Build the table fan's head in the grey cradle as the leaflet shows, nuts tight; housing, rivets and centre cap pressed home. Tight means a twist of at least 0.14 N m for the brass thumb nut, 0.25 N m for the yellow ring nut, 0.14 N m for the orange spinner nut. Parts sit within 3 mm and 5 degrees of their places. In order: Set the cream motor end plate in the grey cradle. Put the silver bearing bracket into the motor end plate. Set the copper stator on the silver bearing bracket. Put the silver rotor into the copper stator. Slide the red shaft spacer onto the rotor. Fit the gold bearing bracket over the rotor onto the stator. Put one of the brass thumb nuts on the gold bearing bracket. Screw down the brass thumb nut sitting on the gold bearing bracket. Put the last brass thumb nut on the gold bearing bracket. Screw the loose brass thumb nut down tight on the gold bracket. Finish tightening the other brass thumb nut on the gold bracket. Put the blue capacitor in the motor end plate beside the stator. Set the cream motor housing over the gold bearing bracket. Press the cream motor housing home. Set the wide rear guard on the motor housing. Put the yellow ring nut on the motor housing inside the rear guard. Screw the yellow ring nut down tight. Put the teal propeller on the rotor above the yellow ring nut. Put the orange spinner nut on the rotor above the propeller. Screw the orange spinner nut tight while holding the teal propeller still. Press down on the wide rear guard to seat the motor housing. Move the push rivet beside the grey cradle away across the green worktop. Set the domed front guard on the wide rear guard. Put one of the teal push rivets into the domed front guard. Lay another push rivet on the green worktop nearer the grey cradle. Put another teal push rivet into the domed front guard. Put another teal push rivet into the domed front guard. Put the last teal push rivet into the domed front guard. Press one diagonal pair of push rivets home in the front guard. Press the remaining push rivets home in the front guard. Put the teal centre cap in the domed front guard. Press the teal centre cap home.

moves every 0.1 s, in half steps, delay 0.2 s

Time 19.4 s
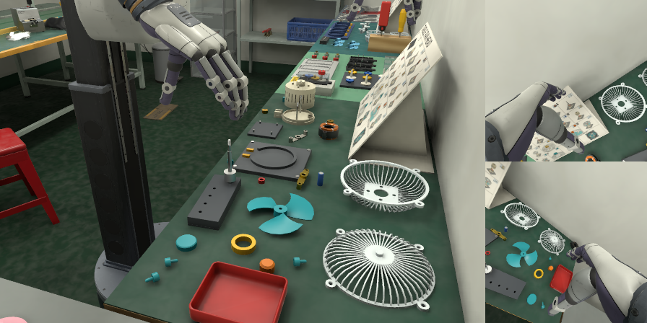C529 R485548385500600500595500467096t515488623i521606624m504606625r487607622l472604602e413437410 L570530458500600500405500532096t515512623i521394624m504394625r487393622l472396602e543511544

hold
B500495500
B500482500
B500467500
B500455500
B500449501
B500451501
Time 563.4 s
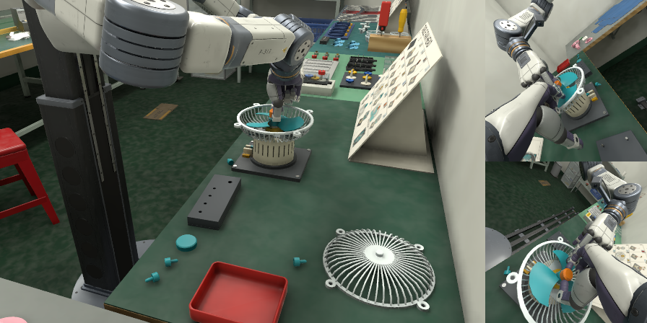C529 R519584458500600500508500600013t516526607i518562608m507545563r490543556l478541551e470523371 L522588481494596472520529594062t515506625i516401626m506456575r490459566l479461560e499555590

Rt501502499i499510499m500500506r500498506l500499504
Ri499509499m500500506r500500504l500499503
Ri499509500l500500502 Li500504501
Rm500499504r500500502
Ri499509501l500500502 L500512496
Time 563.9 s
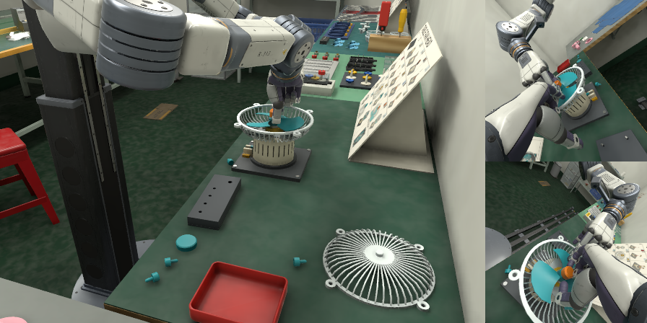C529 R519584457500600501508499600017t517524606i517567606m507545571r490541563l478540556e470523370 L523588481494596471520530593061t515506625i515403625m506456575r490459566l479461560e499555590

R501498508r500500502 Li500502500
Ri499507501r500499502l500500502
Li501502500
hold
Rl501500501 L499508494i501502501
Ri499505500 L499506494
L499502494i500501500
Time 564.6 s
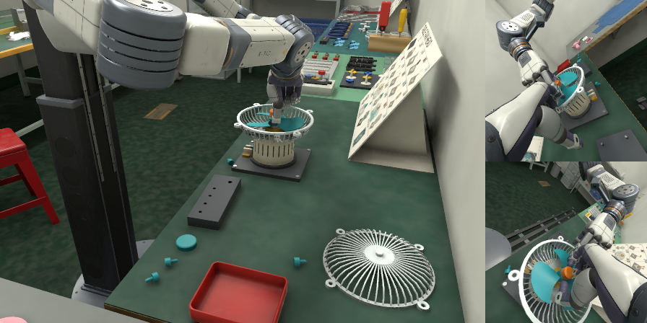C529 R519584457500600501508499600018t517524606i517571608m507544574r490540566l478539559e470523370 L523588482494596471520530593062t515506625i515402626m506456575r490459566l479461560e498555590

L499500494
Ri500502501 L497496494
L497494494i500499500
Ri500501500 L500490496i501497499
Ri500501500 L500486496i501495499
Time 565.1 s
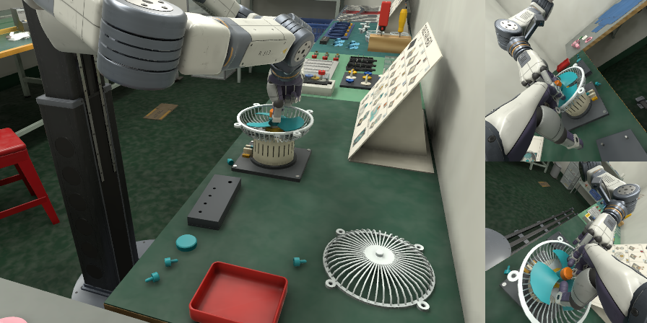C529 R519584457500600502508498600019t517524606i517572608m507544574r490540566l479539559e470523370 L523587481494596473519528594060t515506625i515405626m506456575r490459566l479461560e499555590

Ri500499500 L500486496i500494498
L497486494i500490497
L497486494i500489497
Li500487497
Ri500501500 Li499486496
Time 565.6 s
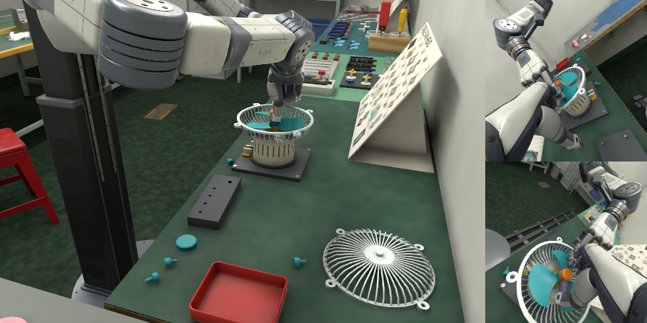C529 R519583458501600502507498600018t517524606i517570608m507544574r490540566l479539559e470523370 L523586482494597475520526595058t515506625i516409627m506456575r490459566l479461560e500554590

Li499487496
Li499487496
Li499486496
Li499487496
L499490492i499488496
Ri500503499 L499488492
L499484492
L499482492
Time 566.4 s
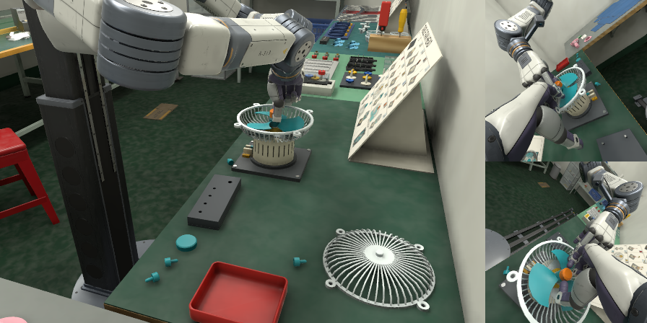C529 R519583457501600502508498600017t517524606i517568608m507544574r490540566l479539559e470523370 L523586482494597475520526595063t515506625i515400625m506456575r490459566l479461560e500554590

Ri499504500 L499480492i500490496
Ri499503501 L499478492
L499476492
L497478490498504500500i499484494
L495482488498506500500i499482494
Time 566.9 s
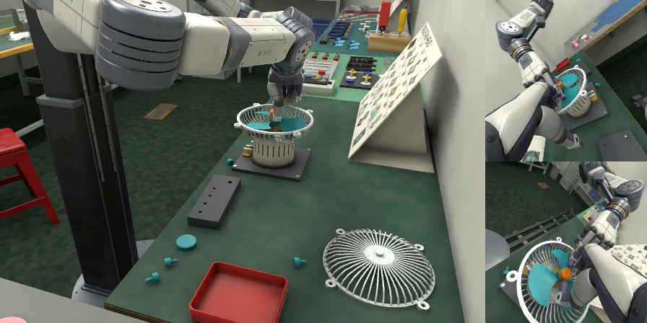C529 R519583457501600503508497600018t517524606i517570607m507544574r490540566l479539559e469523370 L523584482494597476520525595060t515506625i515406627m506456575r490459566l479461560e501554590

L491490487498510500500i499480493
L486496485498514500500i499477493
L488498485498514500500i499476492
L495500488500510500500i498482493
Li498494497
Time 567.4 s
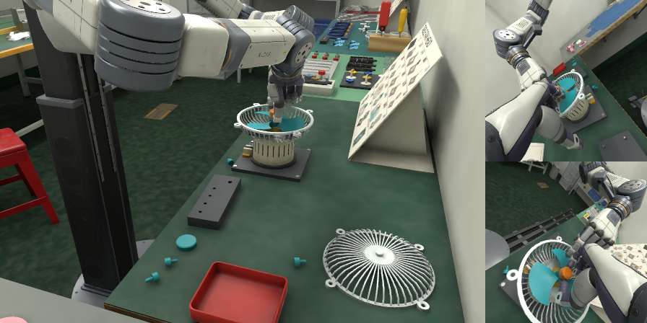C529 R519584457500600503508497600017t517524606i517570608m507544574r490540566l479539559e469524369 L521583481492597475528526592066t515506625i516394623m506456575r490459566l479461560e502554589

Li498498499m500499501
Li498500500
Li498503501
Li498506503m500498501
L500500496i498509503m499498502
L500504496i498509503
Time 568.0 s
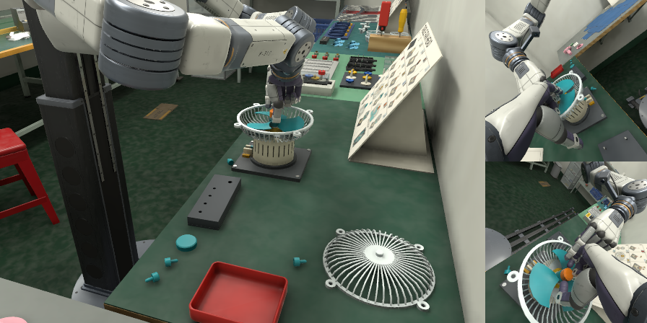C529 R519584458500600501508499600017t517524606i517570608m507544574r490540566l479539559e470523370 L520583480492597475531526592067t515506625i515389621m507458573r490459566l479461560e503555587

L500506496i498510503
R500500500500500500500 L500500500500500500500i498509503m500497503
L500498498i498509503
Rm499500501 Li498509502
Ri500502500 Lm499497503
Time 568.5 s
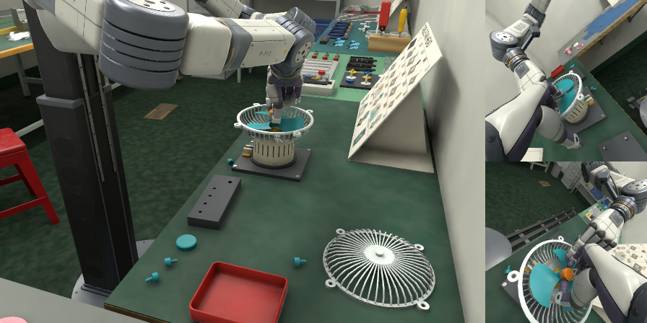C529 R519585457500600501507499600018t517524606i517570608m507544574r490540566l479539559e470523370 L520584480491596475531527591063t515506625i515398625m506457573r490459566l479461560e502555587

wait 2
Rm500499501 Li498500500
L499502494i498499500
L499508494i498499499
L500512496i498499499
L498512496i499498499m500498502
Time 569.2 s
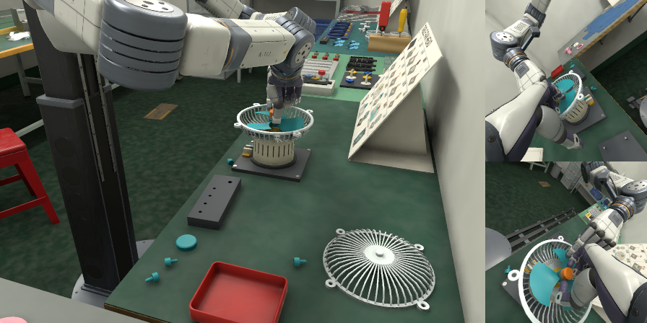C529 R519584457500600501507499600017t517524606i517569608m506543574r490540566l479539559e470523370 L520584480492596475530527591061t515506625i515403626m506456574r490459566l479461560e502555587

Rm501500501 L498506496
Li501495498m500499502
Rm501501500 Li501494498
Li501493497m500499501
Rm500501500 Li501492497
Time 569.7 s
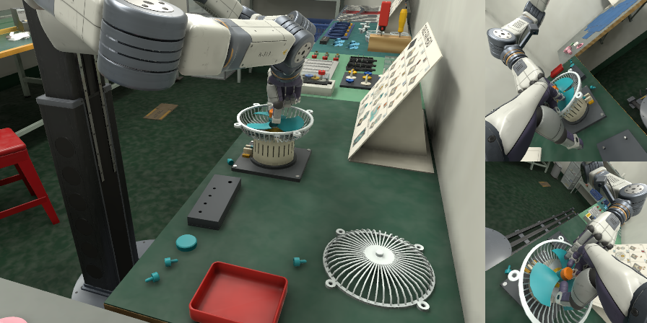C529 R519584457500600501507499600017t517524606i517570608m506543575r490540566l479539559e470523370 L520586480491596475530527591060t515506625i514406627m506456575r490459566l479461560e502556587

L498502498i500492496
Ri499502500 L498506498i500492496m500500501
Rm499500501 L500508498i499492496
Rm499500500 L500506496i499494497
L500506498i499499499m501500500
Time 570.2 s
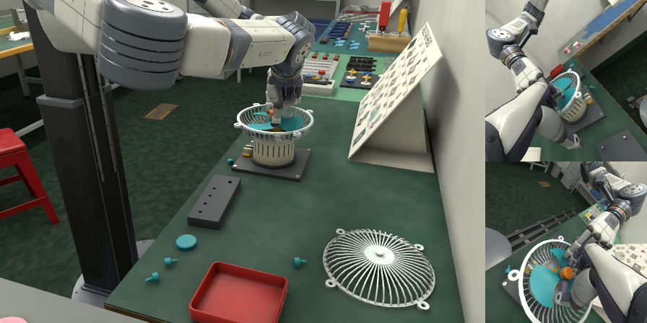C529 R519584457500600501507499600017t517524606i517570608m507544574r490540566l479539559e470523370 L520586480491596475530527591063t515506625i516400625m506456575r490459566l479461560e502556587

L500506498i499501500m501500499
L500508498i499504501
R500500502500498500500 L502508498i499505502
R502498502498464500500e514526521 L502508498i499506503
R502498500498422500500 L502510498i499508503
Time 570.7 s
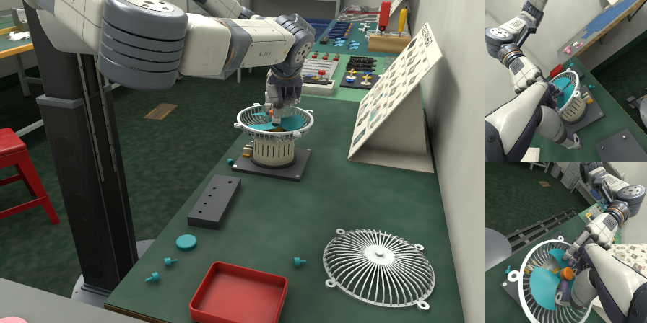C529 R519584457500600501508499600018t517524606i517570608m506544574r490540566l479539559e470523370 L520588480491596474531527591065t515506625i515395622m507456575r490459566l479461560e501556587

R500500502500394500500i499500500 Li499507503m499500500
R500502502500512500500e493498493 Li497509503
L510506501i496511503
Ri499501501 Li496511503
hold
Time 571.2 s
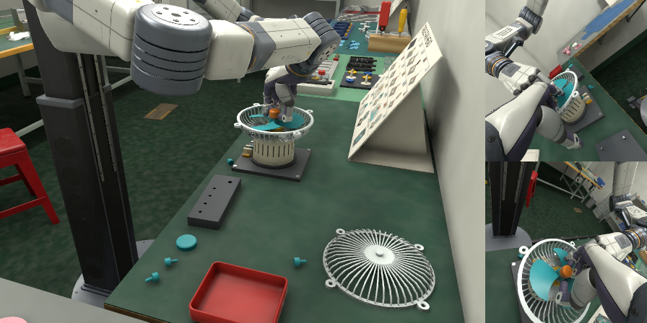C529 R520584457500600500471500596017t517524606i517569608m506544574r490540566l479539559e475528377 L520588480492596473532528591065t515506625i517395624m506456575r490459566l479461560e501556587

R504502504 Li498509502
Li498508501
L504512500i499508501
L504512500i499508501
Ri500501499 Li500506500
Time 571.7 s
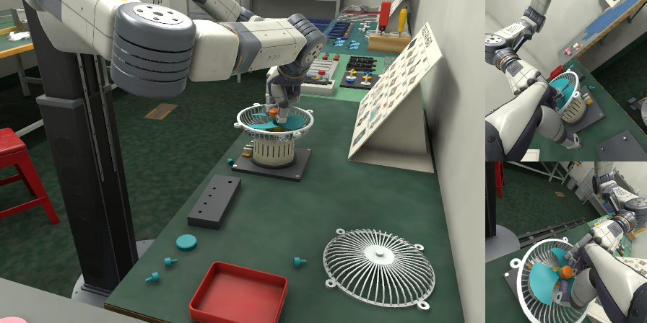C529 R520584457500600500489500599017t517524606i517570609m506544574r490540566l479539559e472527373 L520588480491596473531529590063t515506625i514400625m506456575r490459566l479461560e501557587

Li500505500
Li500504499
Li500502499
Li499502499
Li499505500
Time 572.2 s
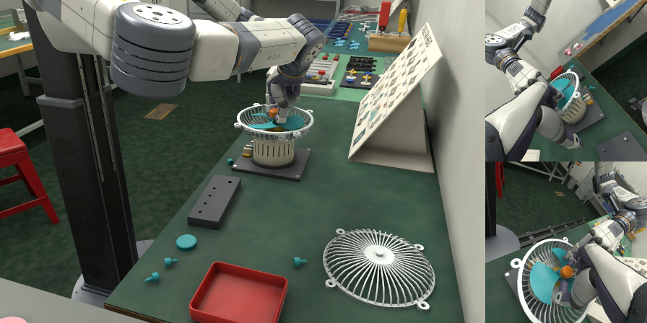C529 R520584457500600500489500599017t517524606i517569608m506544574r490540566l479539559e472527373 L520588480491596472531529591063t515506625i515400625m506456575r490459566l479461560e501557587

Li499507501
L506510497i499508502
Li499510502
L504508498i499511503
Ri499503500 L504504498i498512503
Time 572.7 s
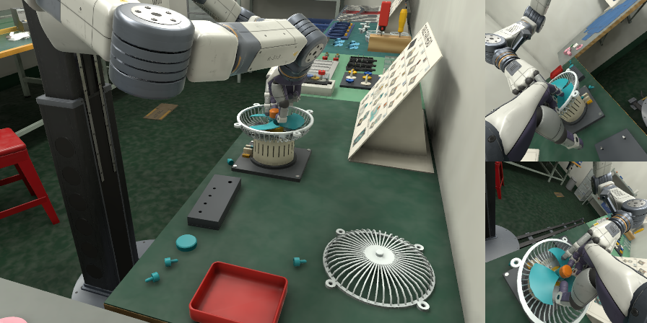C529 R520584457500600501489499599017t517524606i517569608m506544574r490540566l479539559e472527373 L520588480491596472531529590065t515506625i516395623m506456575r490459566l479461560e500557587

L504502498i498513503
L506502497i498513503
L506500499
L506498499i499512502
L506496499
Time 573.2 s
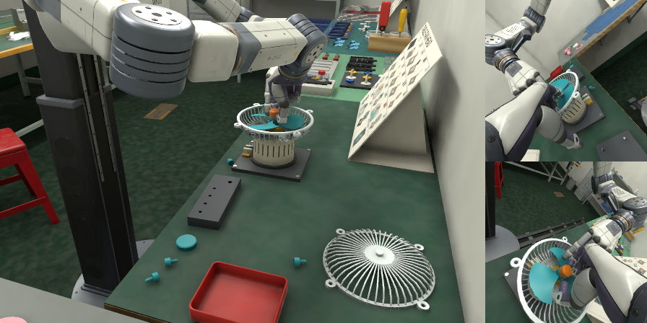C529 R520584457500600501490499599017t517524606i517570608m506544574r490540566l479539559e472527373 L520587480491596473531529591063t515506625i515400625m506456575r490459566l479461560e501556587

L506494499
L506492499i499505501
L506492499i499501500
Ri499500500 L504492500i498497500
Ri500499500 L504494498i498494499
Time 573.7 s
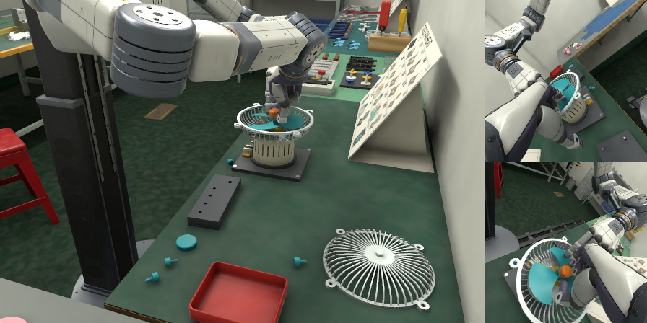C529 R520584457500600501490499599018t517524606i517571608m506544574r490540566l479539559e472527373 L520586480492596475531527591057t515506625i515411627m506456575r490459566l479461560e502556587

Li498492498
Li498492498
Li498491498
Li498490497
Li499493497
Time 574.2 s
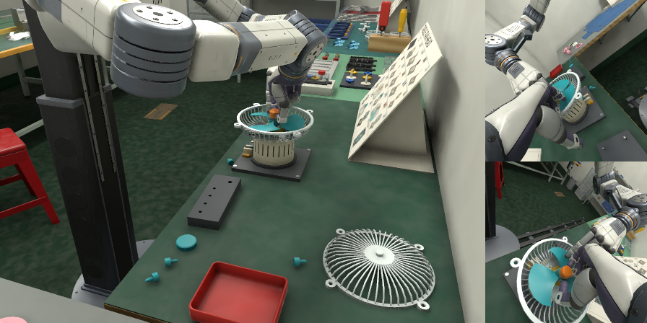C529 R520584457500600501489499599017t517524606i517569608m506544574r490540566l479539559e472527373 L520586480492597475531526591060t515506625i515406627m506456575r490459566l479461560e502556587

Li499493497
Ri499502500 L502496500i499493497
L502494500i499492497
L502490498i498492496
Ri500501500 L504486498i499491496
L504484498i498491495
L500484498500494500500i498489494
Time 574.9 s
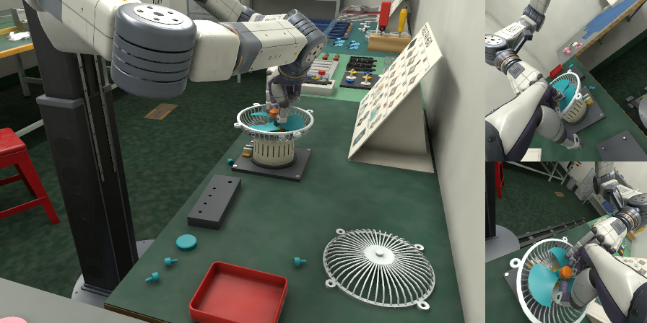C529 R520584457500600501489499599018t517524606i517570608m506544574r490540566l479539559e472527373 L520585480492597476531526591061t515506625i515403626m506456575r490459566l479461560e502555587

L496484496498490500500i498488494
L492490497500482500500i498489495
L484496498500472500500i498496498
L478500498500468500500
L476500498500468500500i498500500
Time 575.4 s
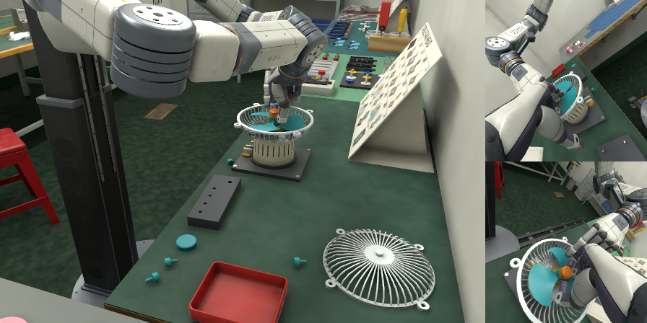C529 R520584457500600501489499599017t517524606i517570608m506544574r490540566l479539559e472527373 L519583480493597475526526593065t515506625i516395622m506457574r490459566l479461560e501554588

L480500498498474502500i498501501
Ri499500500 L486500497498482502500i499503502
L494502497500490500500i500505503
L498500498i502505503
Li502504502
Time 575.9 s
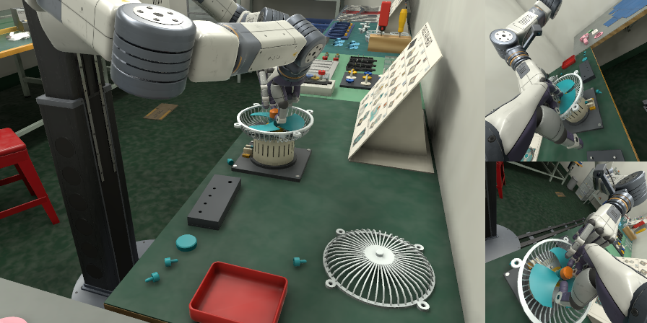C529 R520584457500600500489500599017t517524606i517570608m506544574r490540566l479539559e472527373 L514583480498597474503526596065t515506625i513395622m506457574r490459566l479461560e496555593

hold
hold
L498502500m500499501
L498506500
L498510500
L500512500
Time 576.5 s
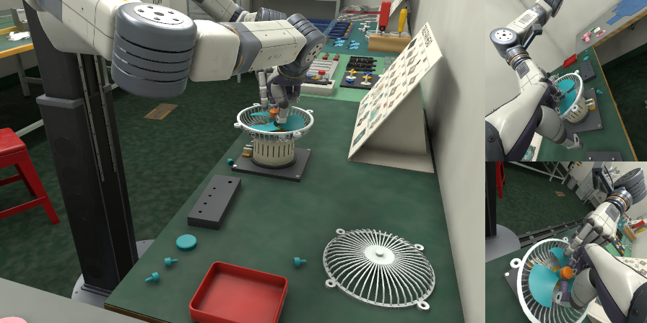C529 R520584457500600500489500599017t517524606i517569608m506544574r490540566l479539559e472527373 L514583480499597474502526597062t515506625i515400625m506457574r490459566l479461560e495555594

Ri499501500 L500512500
L500512500
L500510500
L500510500
Ri500499500 L500510500
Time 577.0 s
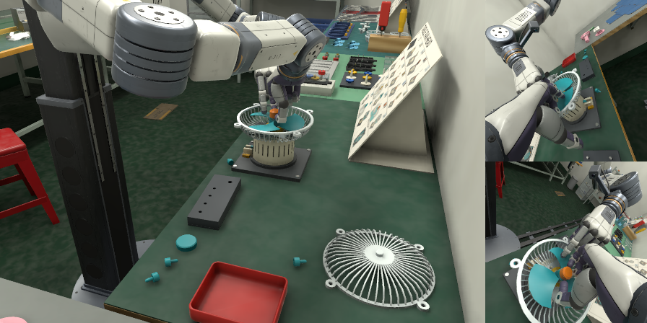C529 R520584457500600500489500599017t517524606i517570608m506544574r490540566l479539559e472527373 L513586480499597474502526597063t515506625i515400625m506456575r490459566l479461560e494556594

L502498500i499502501
hold
Lm500501499
Li500502500
Li500501500
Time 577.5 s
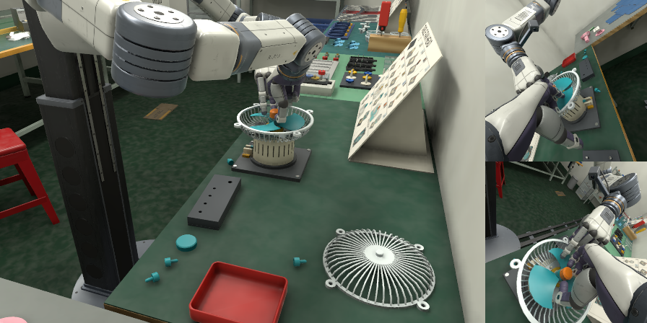C529 R520584457500600500489500599017t517524606i517569608m506544574r490540566l479539559e472527373 L513586480499597474502526596063t515506625i515400626m506456575r490459566l479461560e494556594

hold
L500502500
L500504500
L500506500
L500508500
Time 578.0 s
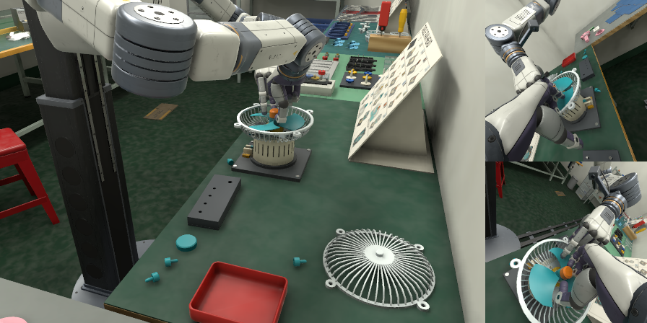C529 R520584457500600500489500599017t517524606i517569608m506544574r490540566l479539559e472527373 L513586480499597474502526597062t515506625i515401626m506457574r490459566l479461560e494556594

L500510500
Li500501500
hold
Li500503500
hold
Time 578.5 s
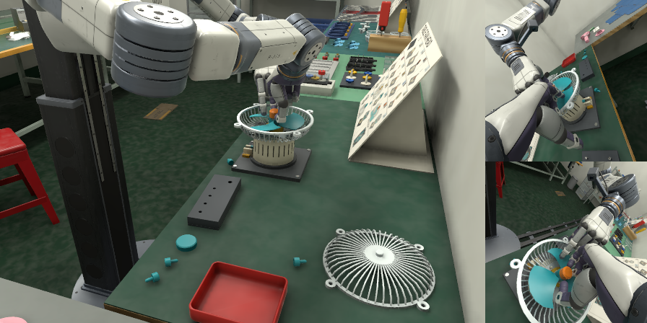C529 R520584457500600500489500599017t517524606i517569608m506544574r490540566l479539559e472527373 L513587480500596473502527596063t515506625i515399625m506457574r490459566l479461560e494556594

L502506500i499504501
L502508500
R502500500500484500500
R502500500500454500500 L502510500i499505501
R502500500500428500500 L502512500
R502500500500416502500
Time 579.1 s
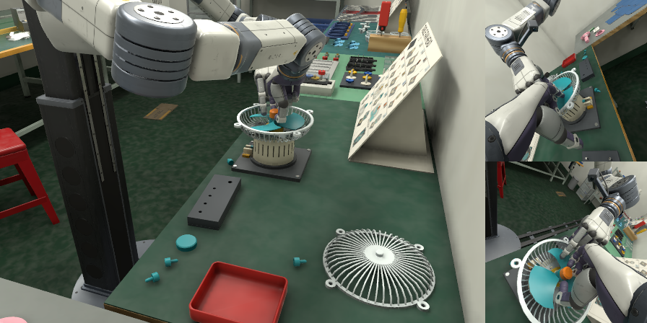C529 R520584457501600500485500599017t517524606i517569608m506544574r490540566l479539559e473527374 L513587480500596473502527596063t515506625i515399625m506457574r490459566l479461560e494556594

R498500504498428502500i500501500e546496554 Li499506502
R502502500500520500500 Li498507502
Li498508502
hold
hold
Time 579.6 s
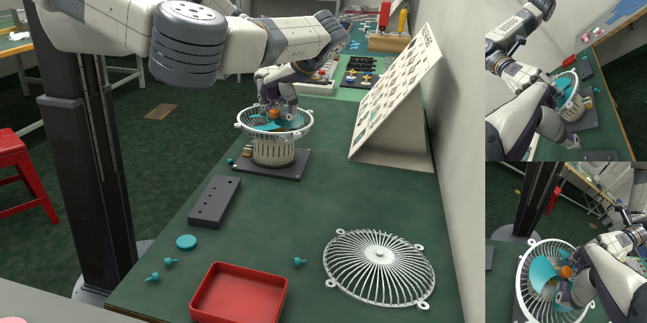C529 R520584458500600500446500584017t517524606i517569608m506544574r490540566l479539559e480528382 L513588480500596472502528596063t515506625i515399625m506457574r490459566l479461560e493556594

Li500507501
hold
L504512500
hold
hold
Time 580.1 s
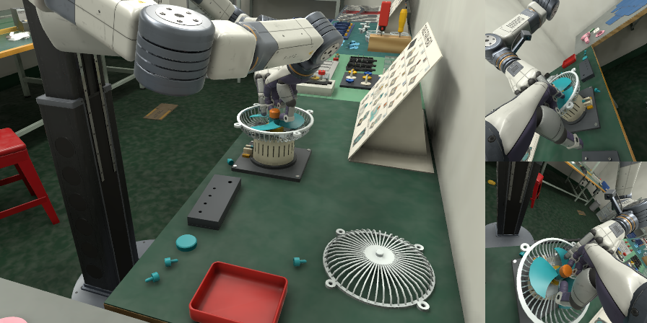C529 R520584457501600500457500590017t517524606i517569608m506544574r490540566l479539559e477528380 L513587480500596472502528596063t515506625i515400625m506457574r490459566l479461560e493556594

hold
R500502500498470498500
R498502500498444498500
R493502507498454500500 L504512500i499509502
R489502511e514494515
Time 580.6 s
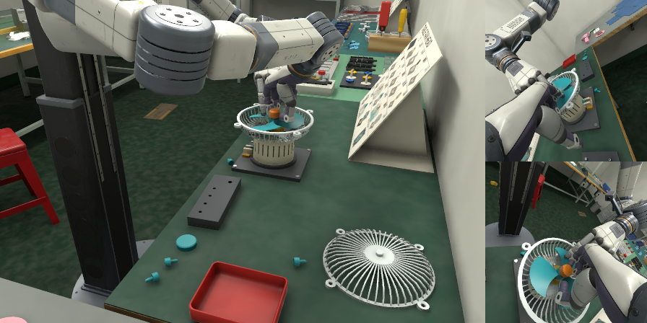C529 R520584457501600501451500587017t517524606i517570608m506544574r490540566l479539559e478528381 L513587480500596472502528596063t515506625i515399625m506457574r490459566l479461560e493556594

R491502507498496502500e507494505
hold
R500502502
Rt501505500i500496500
hold
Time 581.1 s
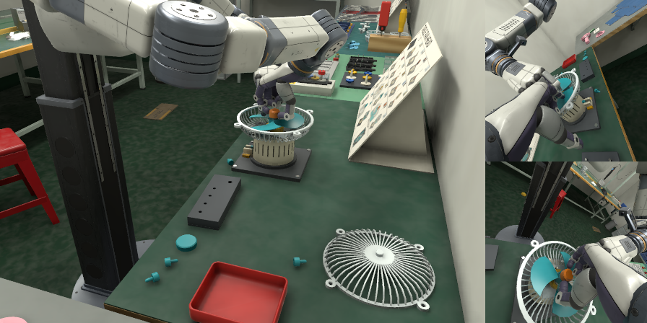C529 R518584458500600500434500575016t517524606i517568607m506544574r490540566l479539559e482528385 L513587480500596471502529596062t515506625i515401626m506457574r490459566l479461560e493556594

Li500508501
Rt500498500i501496501
Ri501496501
Ri500496501
Ri500495500
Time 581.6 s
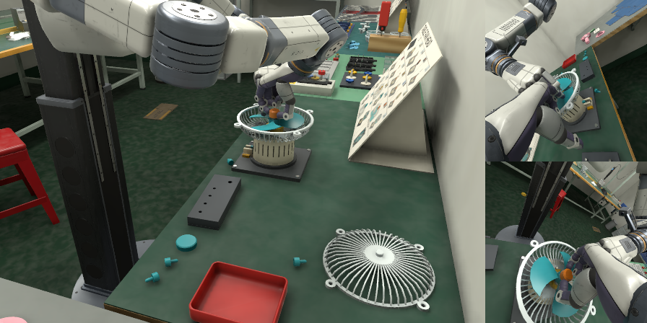C529 R518584458500600500434500575012t517527607i518563607m506544574r490540566l479539559e482528385 L513587479499596471502529596062t515506625i515401625m506457574r490459566l479461560e493556594

Ri500494500
Rt500503499i500498498 Li500509502
Rt500505499i501497497m500500498r500500497l500500498
Rt500506498i501496496m500500497
R502504500i501495497l501500497
R502506500500506500500m500500497r500500497
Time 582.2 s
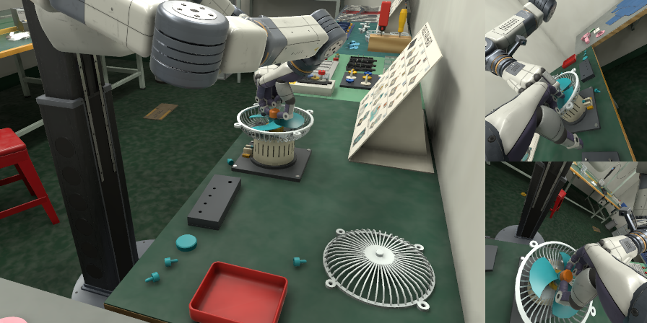C529 R518584459500600500434500575011t517526606i518560608m506544574r490540566l479539559e482528385 L513587480500596472502528596062t515506625i515400625m506457574r490459566l479461560e493556594

R502508500500538500500m500500497l501500498
R502506500500570500500m500500497r500500497l500500498
R504506500500590500500e448498441 L502514500
R506506499500596498500m500500497r499500497l500500498
R506506499500598498500
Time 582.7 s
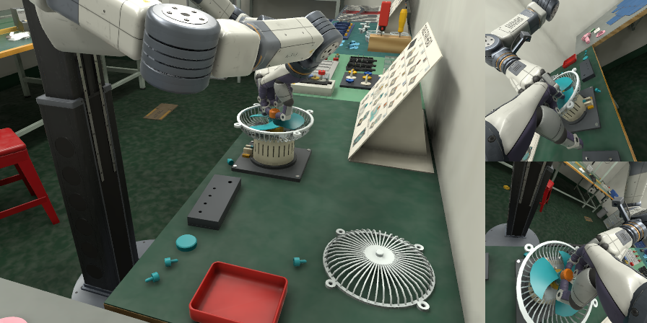C529 R518584458500600499453501588009t517528606i519561608m506544569r491540561l479540555e478529380 L514587480500596471502529596062t515506625i514402626m506457574r490459566l479461560e493556594

R504504498500596500500t501502499m501500497r500501497l500501498
R504504498502592500500 Li501505502
R504504498500590498500i501495498m500501498l500501498e470510479
R502504498500588498500 Li502505501
R502504496500588498500m500501498r499501499l500501499 Li502504501
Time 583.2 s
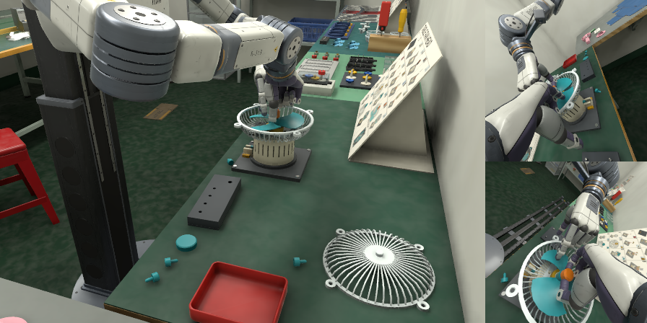C529 R519585458500600499533501595009t517528606i518560607m507544565r490541558l479540553e467526369 L513587480500596471502529596061t515506625i514403626m506457574r490459566l479461560e493556594

R502504496502590498500
R502504498502594498500 Li501504501
R502504498502596498500r500502499
R502504496500596498500e530554555
R502504496500596500500
